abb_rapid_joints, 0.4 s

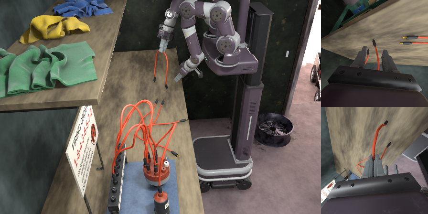R joints -12 1 28 121 44 12 -156, 402 -84 1094, 32 22 -92, -75 -53 -39, 6. L joints -28 20 55 122 -11 -54 0, 309 18 947, 44 -42 -79, 63 78 -5, 45. Torso joints 813. Base. Camera 429 1545 1831, 0 -81 -58, -100 4 -6
T_ROB_R: MoveAbsJ [-11.8,0.7,28.5,120.8,44.5,12.0,-155.7], vmax, fine, tool0;
T_ROB_R: g_MoveTo 6.3;
T_ROB_L: MoveAbsJ [-27.8,19.8,55.2,122.4,-11.4,-54.3,-0.5], vmax, fine, tool0;
T_ROB_L: g_MoveTo 44.9;
Set_torso [813.3];
Set_base [0.0,0.0,0.0];

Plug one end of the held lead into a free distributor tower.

T_ROB_R: MoveAbsJ [-11.8,0.7,28.4,120.9,44.4,12.0,-155.7], vmax, fine, tool0;
T_ROB_R: g_MoveTo 0.3;
T_ROB_L: MoveAbsJ [-27.8,32.2,57.2,108.9,-14.4,-59.8,14.8], vmax, fine, tool0;
Set_base [0.1,0.2,0.0];
